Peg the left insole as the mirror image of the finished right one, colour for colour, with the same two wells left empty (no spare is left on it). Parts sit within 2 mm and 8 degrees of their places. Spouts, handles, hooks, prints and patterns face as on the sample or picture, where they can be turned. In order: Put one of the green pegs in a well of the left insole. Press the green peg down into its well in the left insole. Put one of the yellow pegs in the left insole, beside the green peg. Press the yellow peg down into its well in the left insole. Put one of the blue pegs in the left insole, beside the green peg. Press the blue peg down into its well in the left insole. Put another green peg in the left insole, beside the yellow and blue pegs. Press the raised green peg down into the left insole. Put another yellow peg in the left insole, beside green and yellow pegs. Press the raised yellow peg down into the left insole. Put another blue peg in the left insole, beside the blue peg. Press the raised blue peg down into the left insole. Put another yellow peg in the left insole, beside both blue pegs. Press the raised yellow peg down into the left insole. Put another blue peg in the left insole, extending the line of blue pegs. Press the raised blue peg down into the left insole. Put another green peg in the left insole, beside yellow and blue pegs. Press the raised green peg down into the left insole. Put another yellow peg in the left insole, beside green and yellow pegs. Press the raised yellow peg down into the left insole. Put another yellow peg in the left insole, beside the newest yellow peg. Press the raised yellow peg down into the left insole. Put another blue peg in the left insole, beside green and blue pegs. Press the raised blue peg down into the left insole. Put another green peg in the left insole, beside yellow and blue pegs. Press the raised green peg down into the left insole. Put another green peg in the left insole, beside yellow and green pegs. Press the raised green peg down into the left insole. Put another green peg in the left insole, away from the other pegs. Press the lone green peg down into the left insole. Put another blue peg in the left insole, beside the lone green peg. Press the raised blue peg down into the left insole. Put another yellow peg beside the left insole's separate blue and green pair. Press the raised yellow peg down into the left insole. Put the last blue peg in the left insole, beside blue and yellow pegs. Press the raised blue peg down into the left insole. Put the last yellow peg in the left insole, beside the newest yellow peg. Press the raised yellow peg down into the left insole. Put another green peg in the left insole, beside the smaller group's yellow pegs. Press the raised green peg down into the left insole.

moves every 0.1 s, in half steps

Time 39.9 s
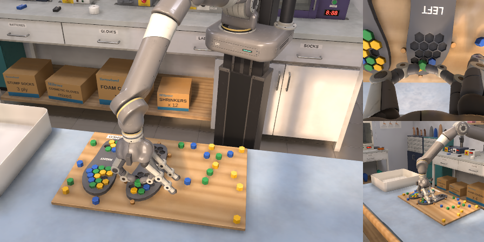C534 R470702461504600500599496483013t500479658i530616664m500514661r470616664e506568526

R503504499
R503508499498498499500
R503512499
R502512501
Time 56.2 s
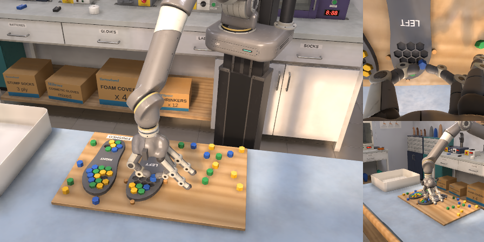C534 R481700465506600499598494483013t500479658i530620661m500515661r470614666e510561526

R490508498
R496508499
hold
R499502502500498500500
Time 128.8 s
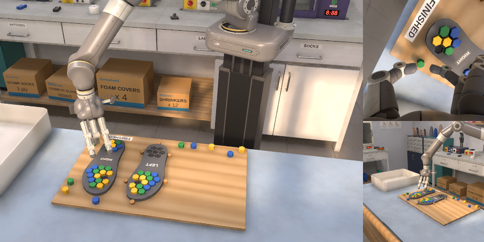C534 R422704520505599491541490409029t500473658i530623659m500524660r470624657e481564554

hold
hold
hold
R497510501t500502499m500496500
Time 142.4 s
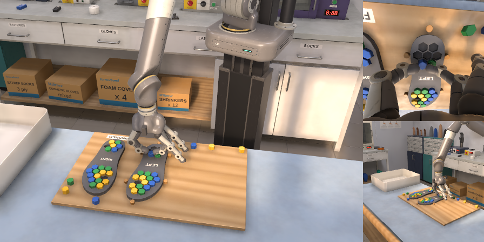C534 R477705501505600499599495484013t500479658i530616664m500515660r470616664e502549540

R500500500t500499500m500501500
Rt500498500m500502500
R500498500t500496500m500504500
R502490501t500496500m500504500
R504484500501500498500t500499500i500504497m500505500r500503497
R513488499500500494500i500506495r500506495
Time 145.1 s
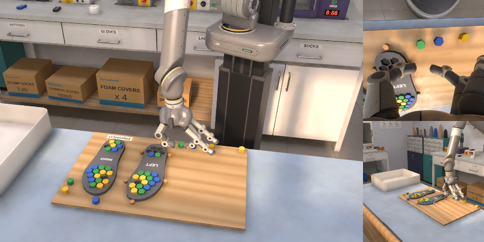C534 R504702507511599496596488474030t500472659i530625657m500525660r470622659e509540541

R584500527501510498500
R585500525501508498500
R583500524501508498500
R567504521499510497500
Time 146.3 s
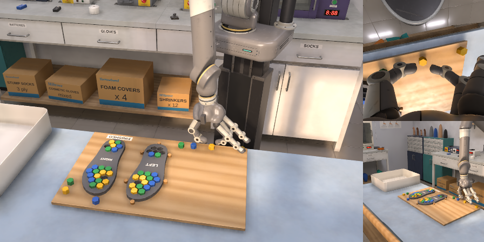C534 R531704515513599495591486462029t500473658i530625657m500525660r470622659e518539537

R503516503
R503518503t500504499m500495500
R500512500t500504500m500495500
R500506500t500504500m500495500
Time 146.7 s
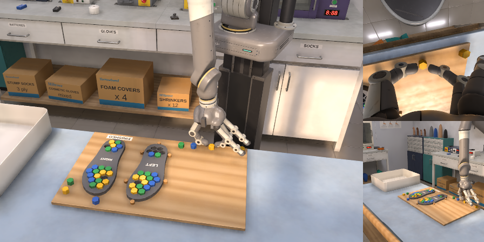C534 R532707515513599495592486462021t500476658i530625657m500520660r470621660e516542535

R500504500m500495500
R500500500t500504500m500495500
Rt500504500m500495500
R500496500t500500499m500499499
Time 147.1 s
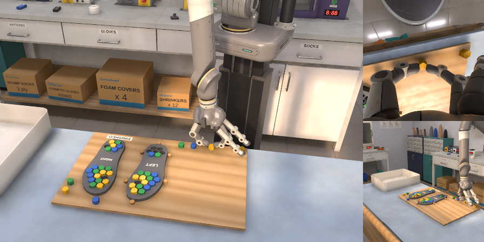C534 R532708515513599495592486462013t500479659i530625657m500515661r470621660e516542535

R500496500i500497503m500498498r500501499
R500490500i500496504r500499500
R499484502t500502499m500497499
R494476500i500497502
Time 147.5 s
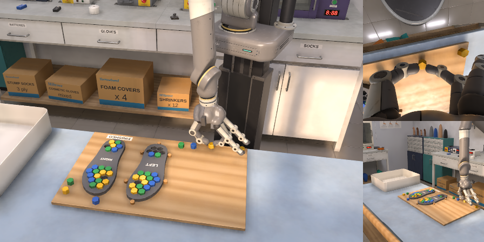C534 R532705516513599495592486462013t500478658i530622660m500514660r470617663e517540536

R484470496500498500500r500503498
R464474493499494502500i500498501
R440482489501490503500i500496503
R418492485501490503500
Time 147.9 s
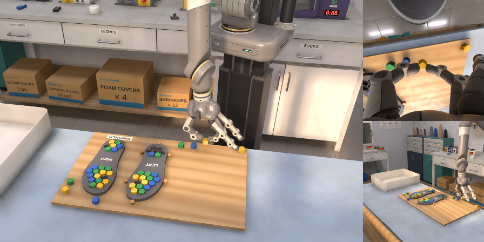C534 R524700514512599495593487466013t500479658i530618662m500515660r470618663e517535541

R401498480501490503500
R394502480501490503500
R396502481501490503500e465520508
R396500481501490503500e467520507
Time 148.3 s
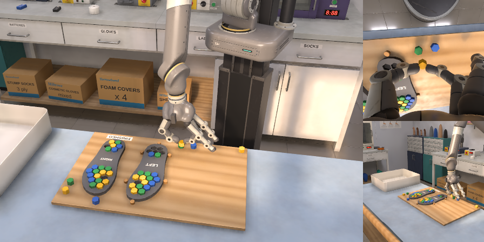C534 R501700510511599497596489474013t500479658i530616664m500515660r470618663e508539544

R400500482501490503500e467522507
R420500485500490504500
R444502490500490504500
R469502493499492504500
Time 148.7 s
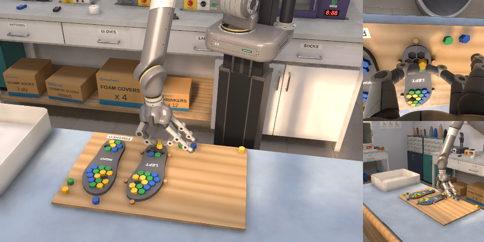C534 R483700507509600499598491482013t500479658i530616664m500515660r470618663e502543545

R481504495499496502500
R488508498
R496508499
R500506500499498502500
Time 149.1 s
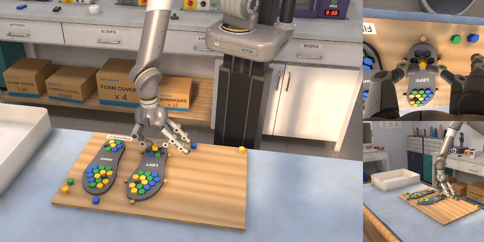C534 R480702506508600499598491483013t500479658i530616664m500515660r470618663e501545545

hold
R500500500500500500500
hold
hold
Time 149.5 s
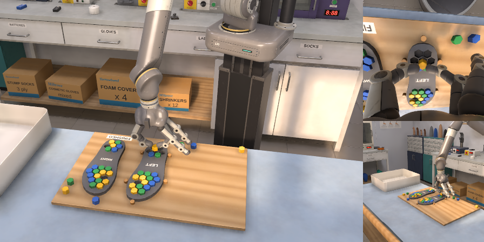C534 R480702506508600499598492484013t500479658i530616664m500515660r470618663e501545544

R503504499
R503508497
R501510498
R500512500
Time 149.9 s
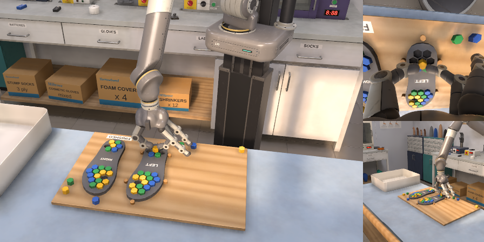C534 R481703506508600499598492484013t500479658i530616664m500515660r470618663e501546544

R500512500
R500512500
hold
hold
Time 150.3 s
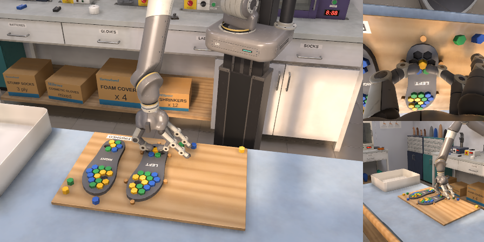C534 R480705506508600499598492484013t500479658i530616664m500515660r470618663e500548543

hold
Rt500501500m500498500r500501499
R500500500t500501500m500499500r500501500
Rt500498500m500502500
R500498500t500497500m500503500r500501499
R502490501t500495500m500505500
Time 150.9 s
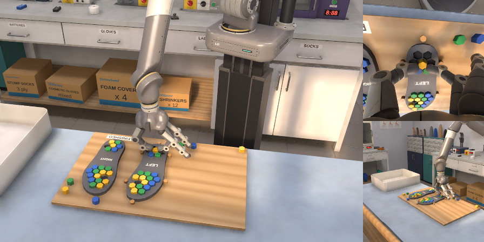C534 R481705506508600499598492484016t500477658i530616664m500517660r470618663e500548543

R504484500t500498500i500503498m500505500r500502498
R515488499501500498500i500506495r500504497
R524496498500500496500t500501500i500507495r500505496
R522502498i500506495r500504496
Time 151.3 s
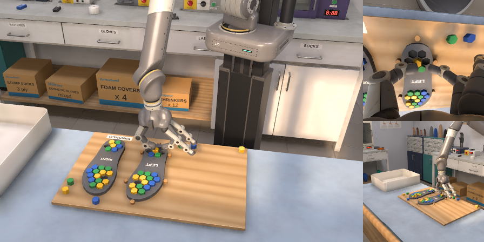C534 R484703505510600498598490484022t500476658i530622659m500521660r470623659e501546544

R515506499t500501500r500502498
R509512499r500501499
R503520499i500501499r500505496
R499526502501500498500
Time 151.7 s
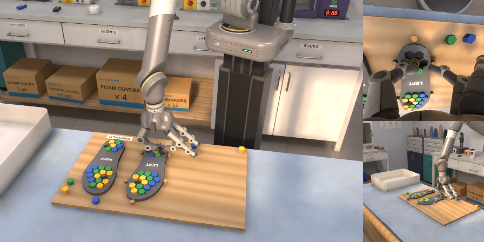C534 R485705505510600498598490484020t500478656i530624657m500521660r470623658e501547543

R499528502r500503497
R501522503
Rt500496505
Rt500494506
Rt500493507
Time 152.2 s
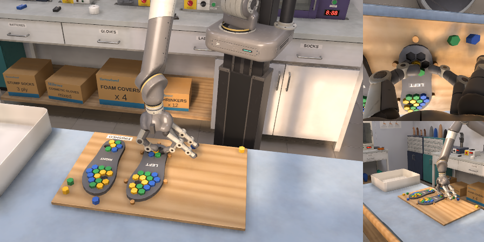C534 R485707505509600498598491484017t500481653i530624657m500521660r470625657e500548542

R506514502t500488508m500504500
R506498502t500487509
R508482503501502496500t500486509
R518478509499514497500t500488507
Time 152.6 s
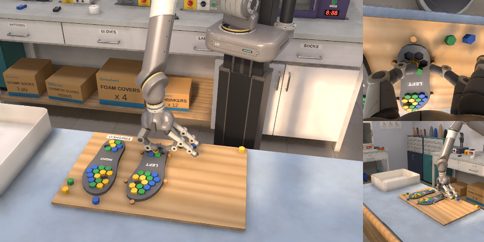C534 R486704506509600499598491483029t500472660i530624657m500524660r470625657e502546543

R535480515499524497500t500495502
R548486520500530500500t500503497
R553496519500532500500t500506496
R553500519500530500500
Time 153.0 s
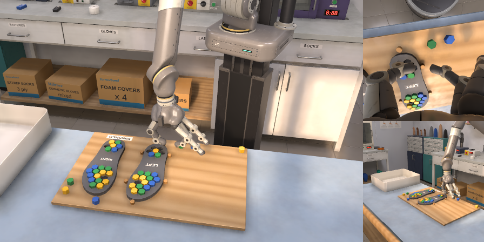C534 R495702509509600496592490463032t500470660i530624657m500525660r470625657e506541544

R551500523501530498500
R554500522501530498500
R554502522500530500500
R551506519500530500500
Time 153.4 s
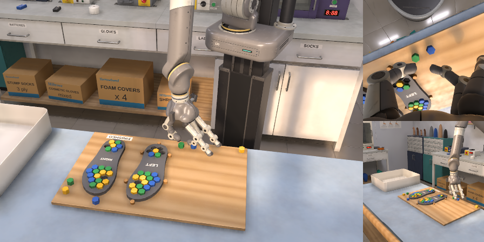C534 R507702514508599494581490442029t500473658i530624657m500525660r470625657e511538543

R543510516500528500500
R531510514500524500500
R518508509500520500500
R509506503
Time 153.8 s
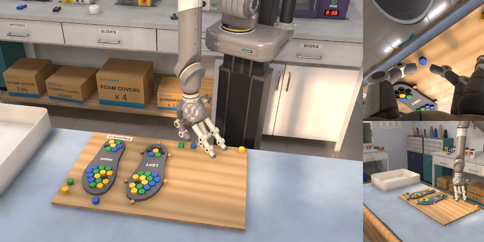C534 R514704517506600493568490427029t500473658i530624657m500525660r470625657e513538541

hold
R500500500
hold
R500500500t500503500m500495500
R500508500500502500500
